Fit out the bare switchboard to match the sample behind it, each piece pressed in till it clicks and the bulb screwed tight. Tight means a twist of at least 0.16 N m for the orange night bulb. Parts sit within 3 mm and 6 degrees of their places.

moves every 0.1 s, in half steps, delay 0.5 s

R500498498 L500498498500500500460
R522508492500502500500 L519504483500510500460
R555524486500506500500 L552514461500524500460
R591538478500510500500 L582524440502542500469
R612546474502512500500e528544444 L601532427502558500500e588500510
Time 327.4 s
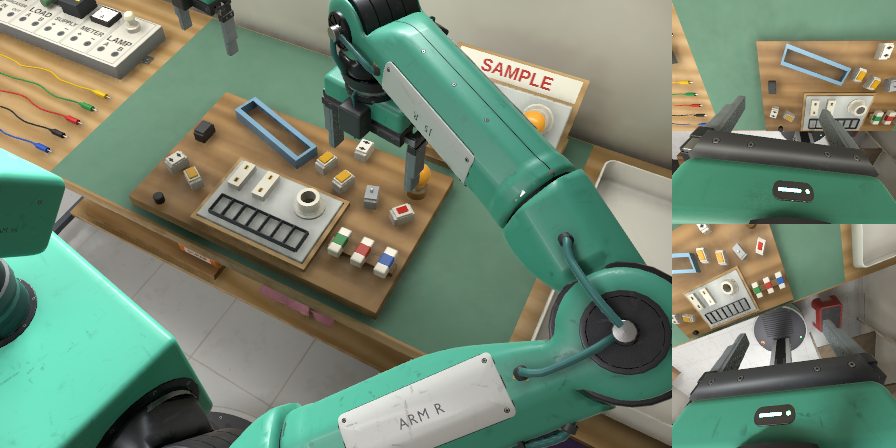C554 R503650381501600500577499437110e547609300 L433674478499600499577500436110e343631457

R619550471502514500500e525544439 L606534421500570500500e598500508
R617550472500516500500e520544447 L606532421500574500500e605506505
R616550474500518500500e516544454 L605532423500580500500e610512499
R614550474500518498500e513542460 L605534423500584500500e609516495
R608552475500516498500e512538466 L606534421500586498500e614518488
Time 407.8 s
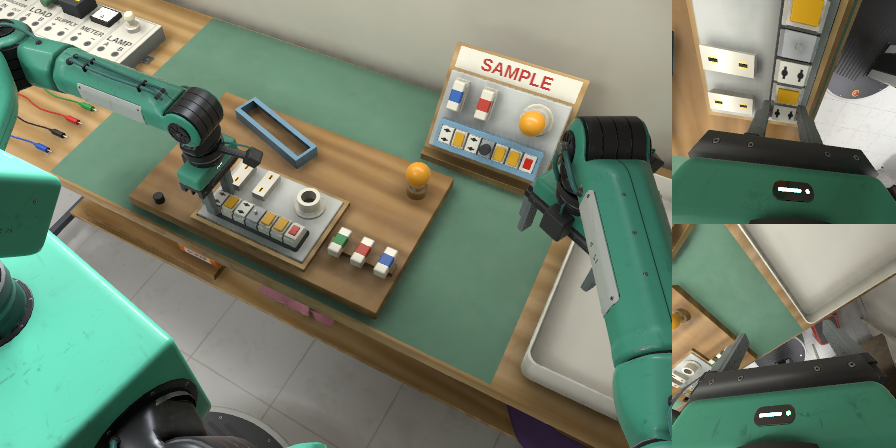C554 R566684368500600500557500418110e558634274 L435723423500600500451500413039e350664461

L498496500500500498530
hold
L498496498500500500500
hold
L498496498
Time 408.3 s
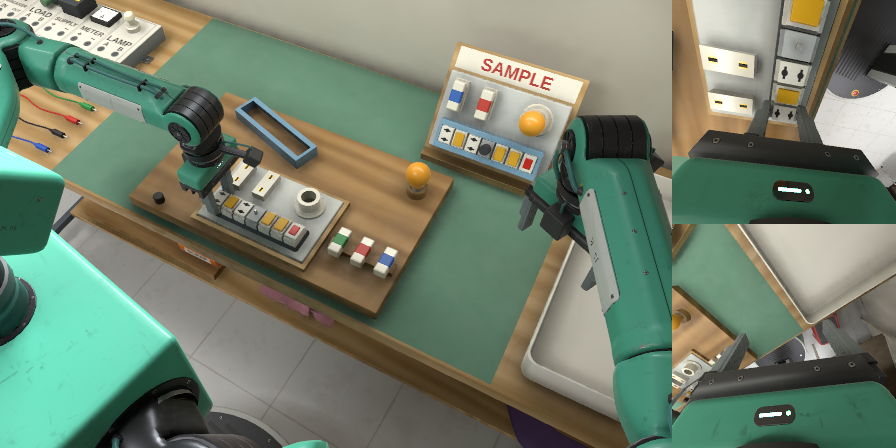C554 R566684368500600500557500418110e558633274 L435723424499600500451500413039e350664461

L498478500
L499460504
L507462519500502500500
L519478542500504500500
L533490575500512500500e512490502
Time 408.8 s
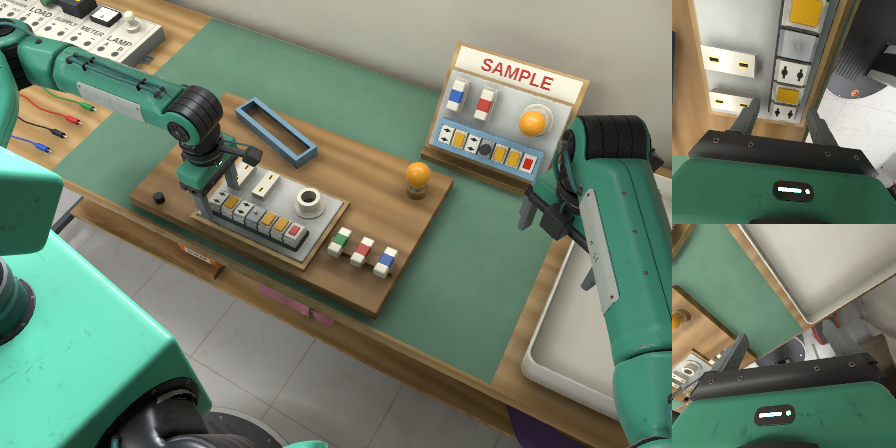C554 R566684368500600500557500418110e558633274 L435722423500600500451500413069e350664461

L545494602500518500500e518492503
L548496614500524500500e524490504
L548498616502526498500
L546498608502524498500
L543500597502522498500
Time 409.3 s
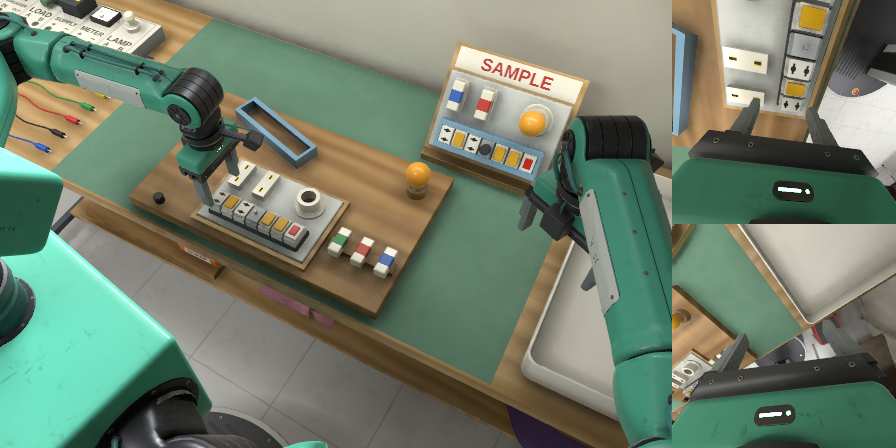C554 R566684368500600500557500418110e558633274 L438716430500600500449500414069e351661461

L536506584502518498500
L528512570502514498500
L520520546
L511522526502504500500
L504516511
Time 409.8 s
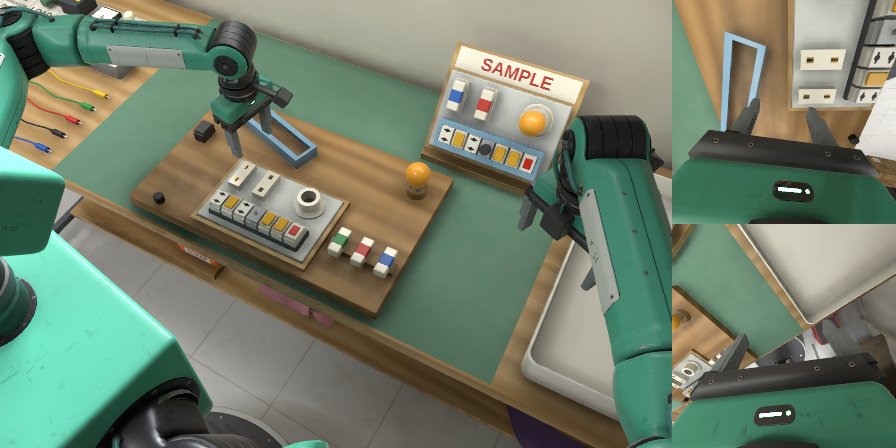C554 R566684368500600500557500418110e558634274 L451715458500600499433499426069e359660462

hold
L498500500500500498500
hold
hold
hold
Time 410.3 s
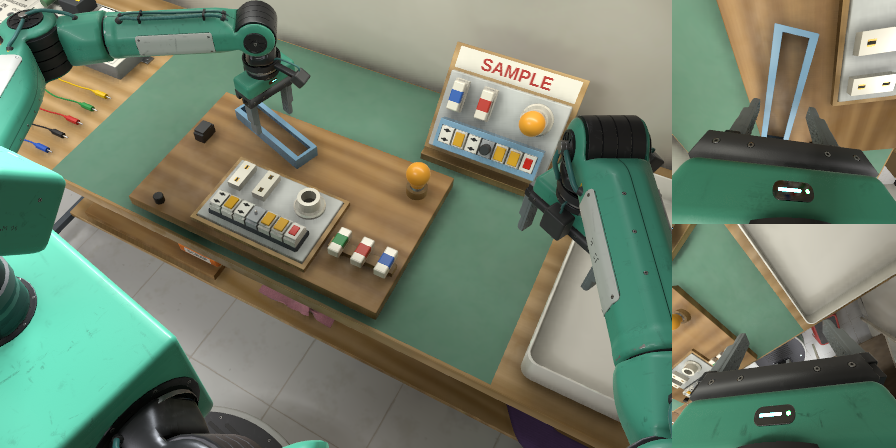C554 R566684368500600500557500418110e558634274 L457720472499600500426499432069e364662462

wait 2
L496516497
L497534495e506512499
L497540495e506512499
L498532498
L498520500
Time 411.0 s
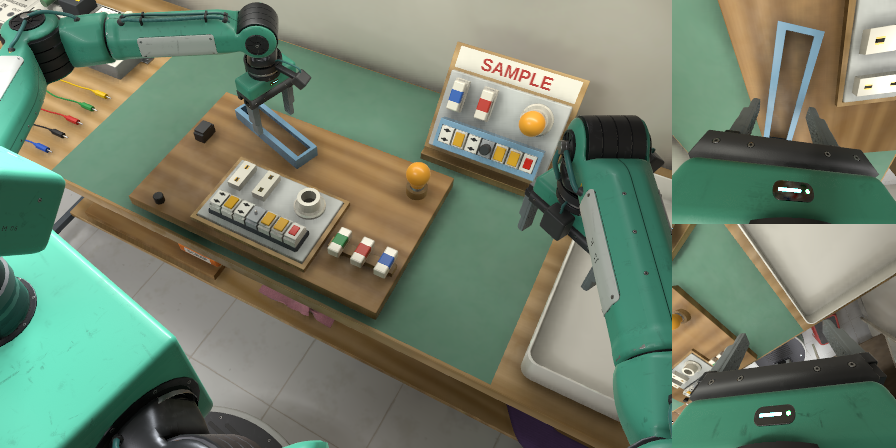C554 R566684368500600500557500418110e558634274 L457720472500600500426500432069e364662462

hold
hold
hold
hold
L498498500500500500460
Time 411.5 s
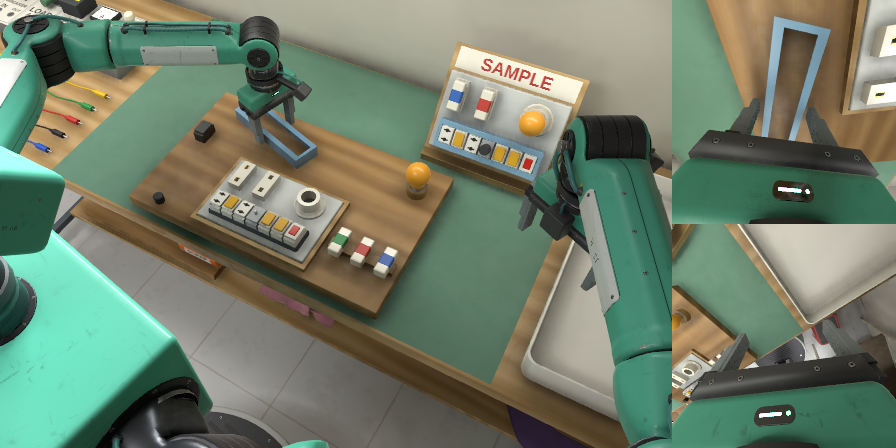C554 R566684368500600500557500418110e558634274 L457729471500600500426500432069e364665462

L498498500500500500460
L498498498500500500460
L498498498500500500490
L498492498500500500490
L499468496500498500490
L497444491500496500500
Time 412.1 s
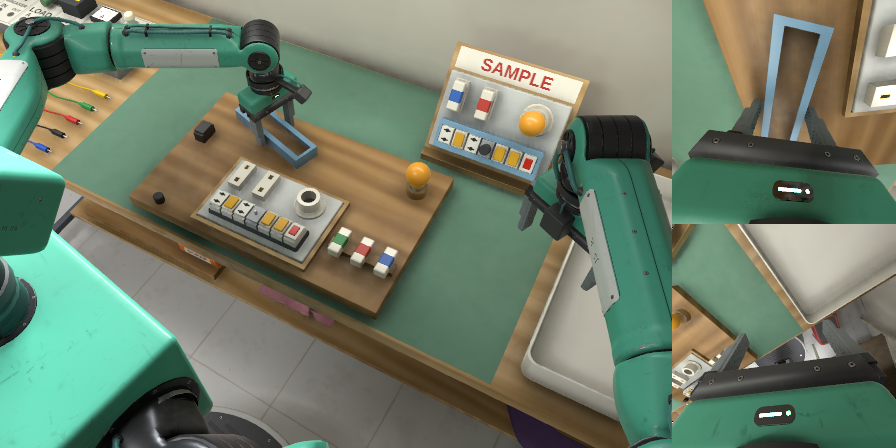C554 R566684368500600500557500418110e558634274 L456729472500600500426500433054e364665462

L497434481500494500500
L495442469500494500500
L495452460500492500500
L495464450500492500500
L495474438500490500500e502490500
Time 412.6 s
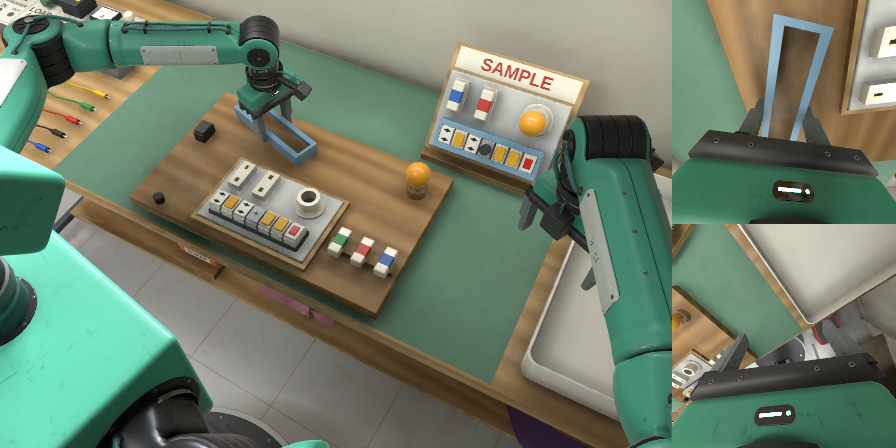C554 R566684368500600500557500418110e558634274 L457723471500600500427500431054e364662462

L495482428500488500500e502492500
L492492409498486500500e504494501
L491498393498484500500
L490500384498482500500
L493498383498482500500
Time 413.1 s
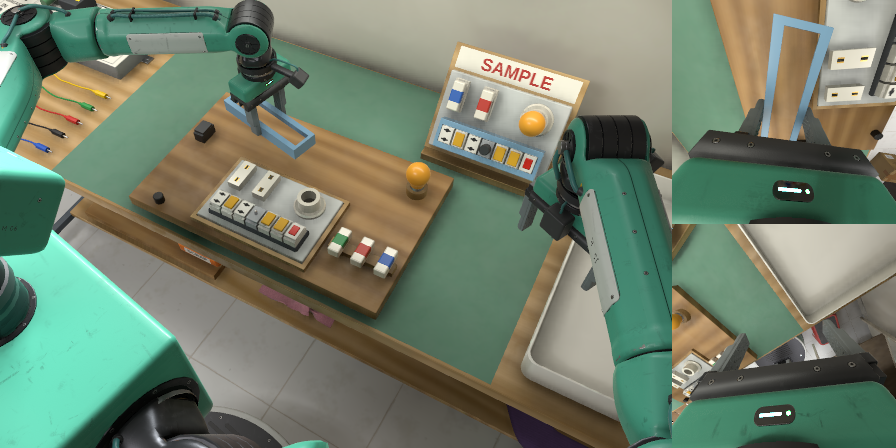C554 R566684368500600500557500418110e558633274 L456712460500600501432501426054e362658462

L492502385498484500500
L491506391500486502500
L491512413500490502500
L495516440498494500500
L497512471
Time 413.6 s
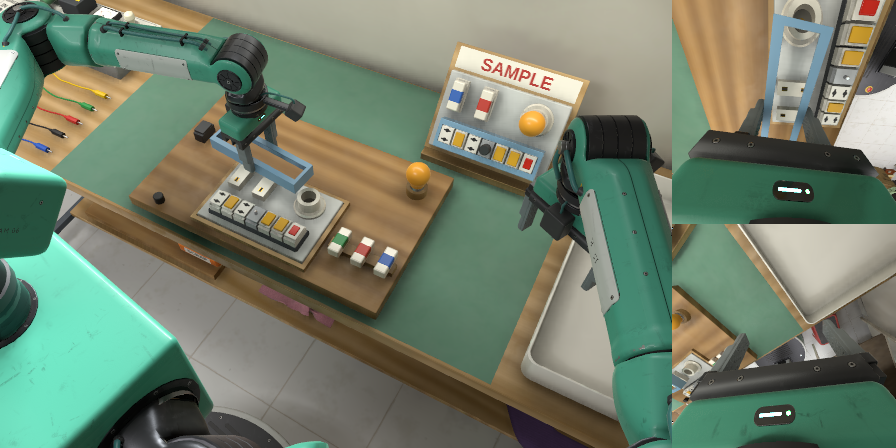C554 R566684368500600500557500418110e558634274 L454711433501600500444501417054e365658462

L498504489
L496500497500500500500
hold
L498498500
hold
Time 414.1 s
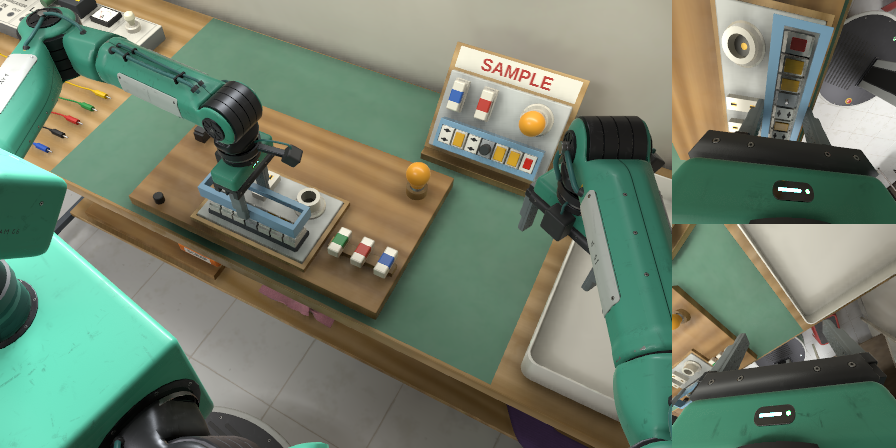C554 R567684368500600500557500418110e558634274 L452714414500600500451500413054e373661462

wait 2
L498512500
L500526500
L500532500
L498528500
L496526499
L498524500e498508500
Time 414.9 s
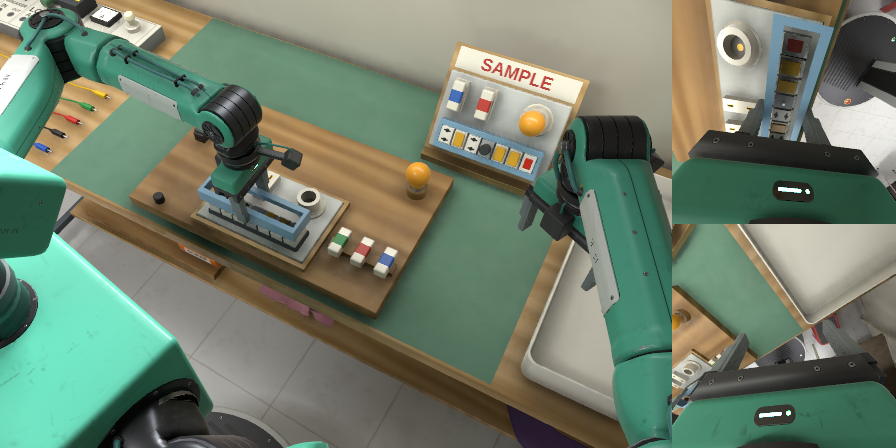C554 R566684368500600500557500418110e558634274 L452714414500600500451500413054e373661462

L498514500
hold
L498500500498500498500
hold
hold
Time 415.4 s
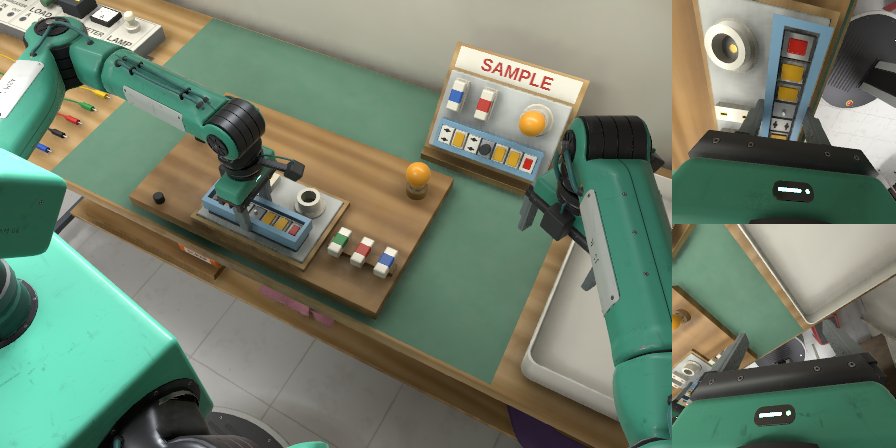C554 R567684368500600500557500418110e558634274 L452722414500600500451500413054e373665461

L498514498
L498528498
L498524500
L500520500
L500508500
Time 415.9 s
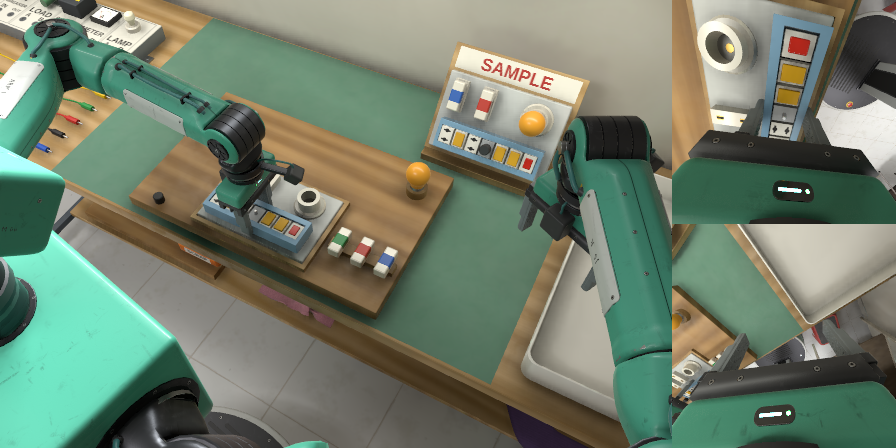C554 R566684368500600500557500418110e558634274 L452723414501600499451500413054e372666461

L498496500
L498494500
L498494500500500500500
hold
hold
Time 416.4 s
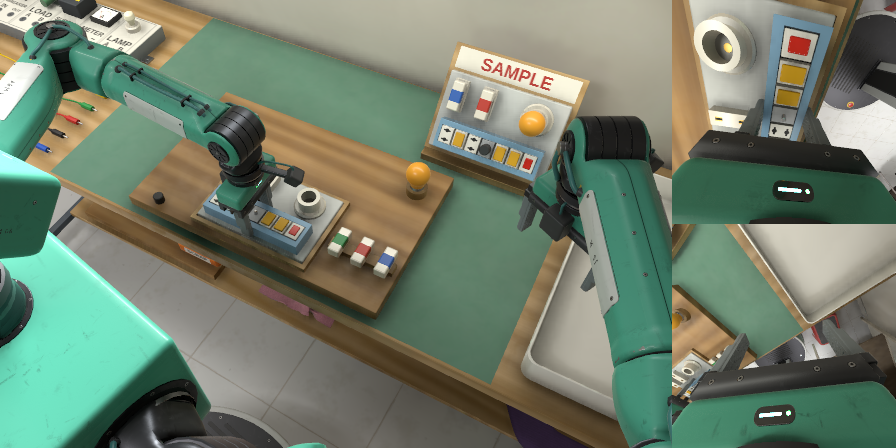C554 R566684368500600500557500418110e558634274 L452724414501600500451500413054e372666461

L500494498500500500510
L500494498500500500508
hold
hold
L496496501
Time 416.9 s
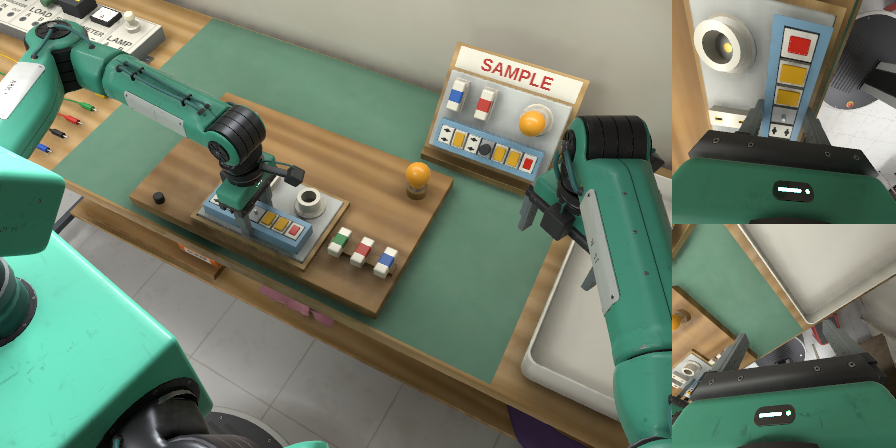C554 R567684368500600500557500418110e558634274 L452724414500600499451500413054e372666461

L494480501
L489462502
L474460508
L455470512
L431482522
L411488531e395486497
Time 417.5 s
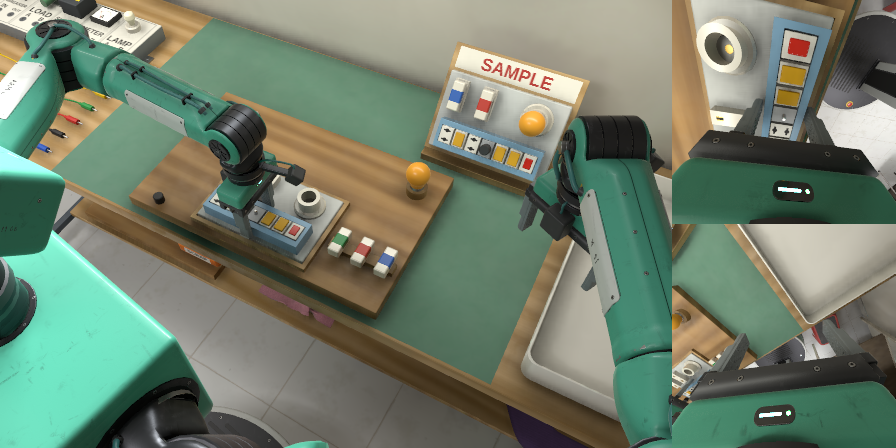C554 R567684368500600500557500418110e558634274 L452723414500600499451499413062e372665461

L389494539e368486486
L376498543e350488473
L377502539
L390504535502500500500
L411508531
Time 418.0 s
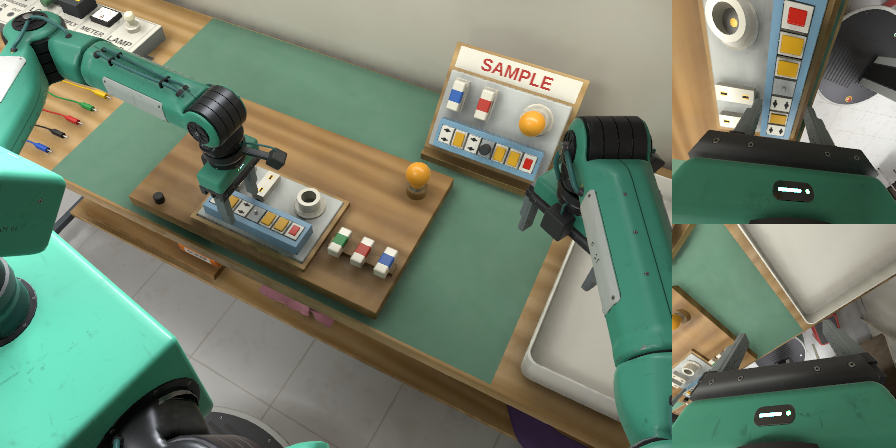C554 R567684368500600500557500418110e558634274 L442716418500600499451500413062e356661462

L431512524
L452520516500500502500
L470522509
L485516503
hold
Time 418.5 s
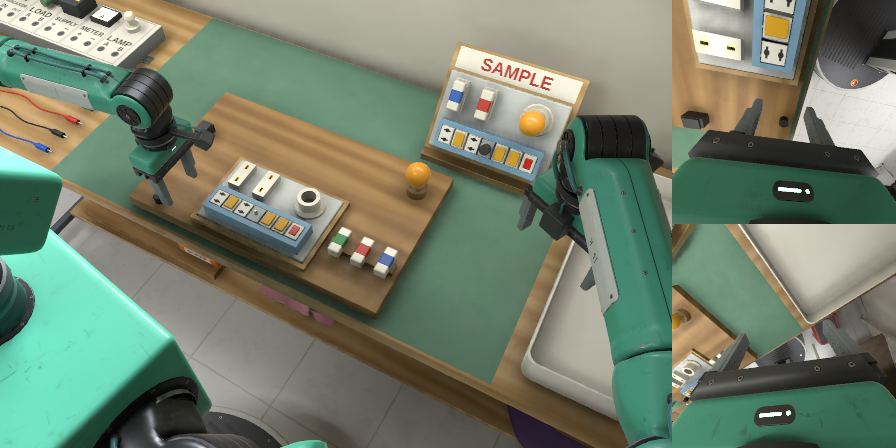C554 R566684368500600500557500418110e558633274 L412716428501600500451501413062e320659452

hold
hold
hold
hold
L500498498
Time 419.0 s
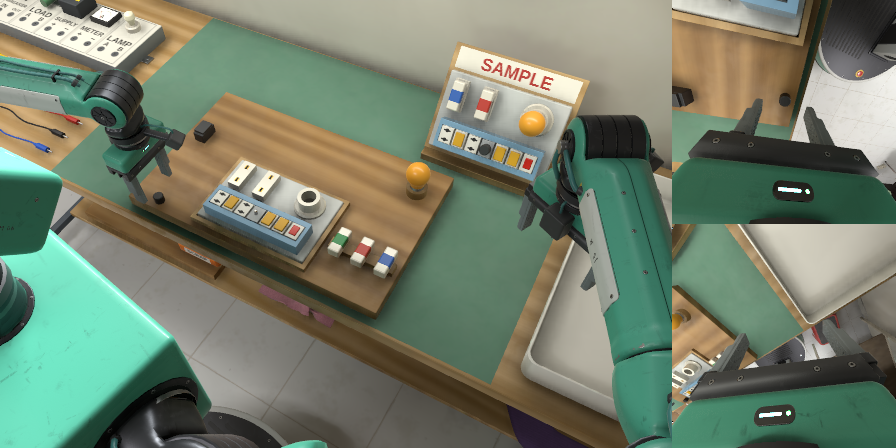C554 R566684368500600500557500418110e558633274 L403720431500600500451500413062e312659447

hold
L500498498
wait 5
L496518497500500500472
L497536495
L496542497
L498534498
L498520498
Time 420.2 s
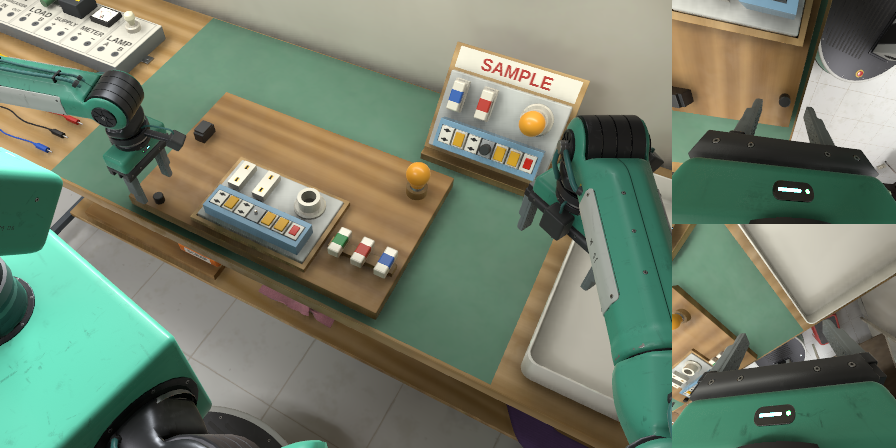C554 R566684368500600500557500418110e558633274 L403720431500600500451500413062e312659447

hold
hold
hold
L500498500500500500466
hold
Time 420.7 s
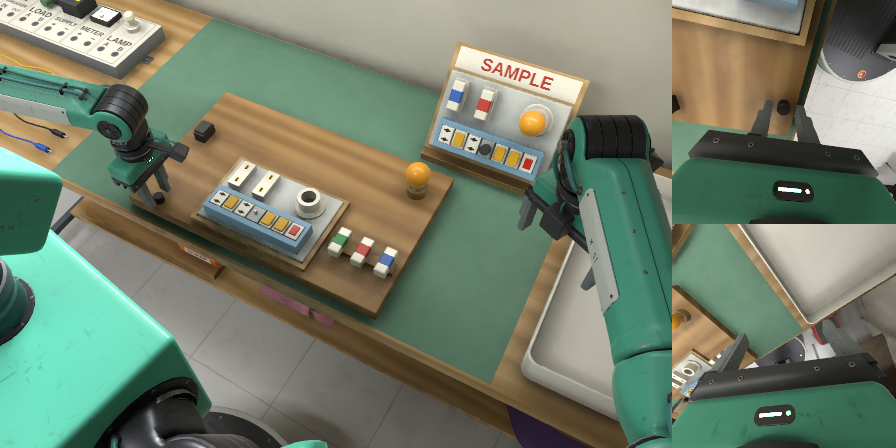C554 R566684368500600500557500418110e558633274 L403728431500600500451500413034e312662447

hold
hold
L500484498
L503460496
L507442493
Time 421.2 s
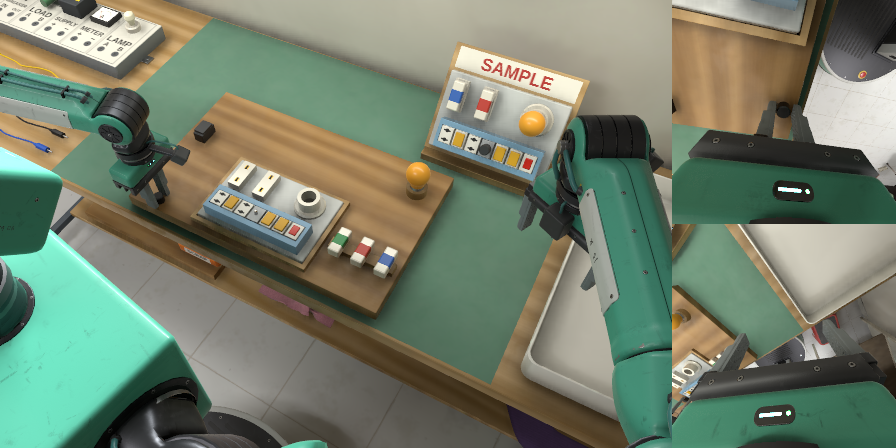C554 R566684368500600500557500418110e558633274 L403729431500600500451500413019e312662447

L514442492e522480512
L522450490
L533458488
L542466483
L550472481
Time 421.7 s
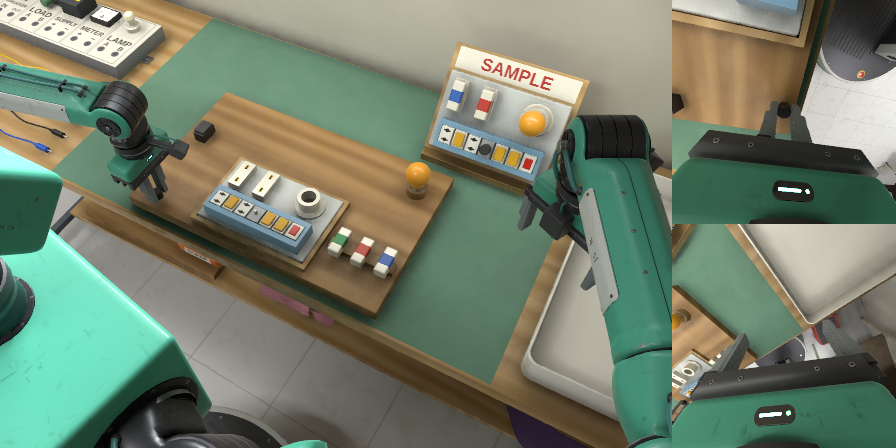C554 R566684368500600500557500418110e558633274 L404722431500600500451500413019e313660448

L565482475
L583490470
L600496465
L611498461e645502528
L611500461e639500519
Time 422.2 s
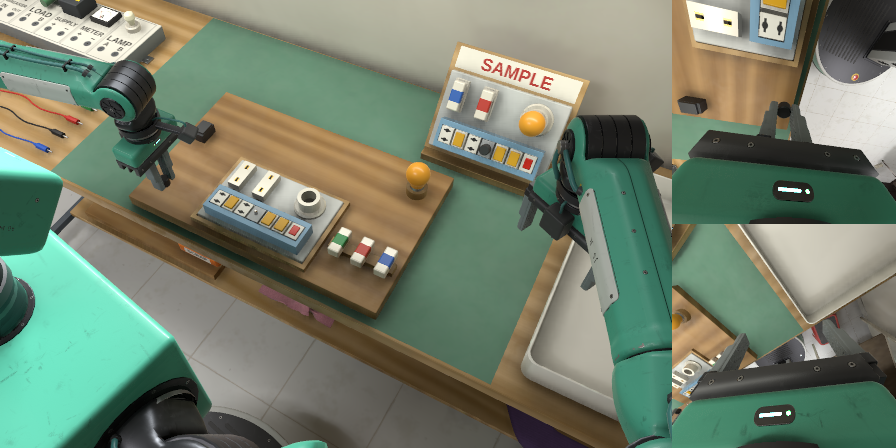C554 R566684368500600500557500418110e558634274 L413712427500600500451500413019e324657454

L602502464e625504508
L581510470e597508501
L557514478e567508498
L531514487e535512498
hold
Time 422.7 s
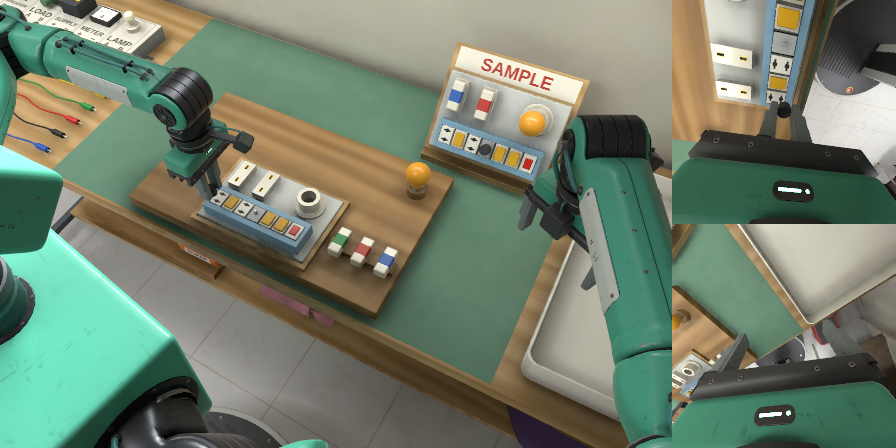C554 R567684368500600500557500418110e558633274 L439711418499600500451500413019e358658462

hold
hold
hold
hold
hold
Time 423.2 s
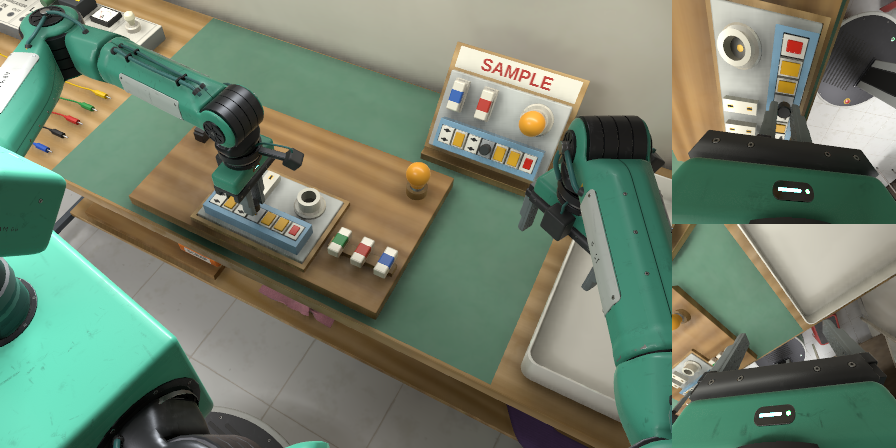C554 R567684368500600500557500418110e558633274 L453714413500600500451500413019e374660462

hold
L496498501
hold
hold
hold
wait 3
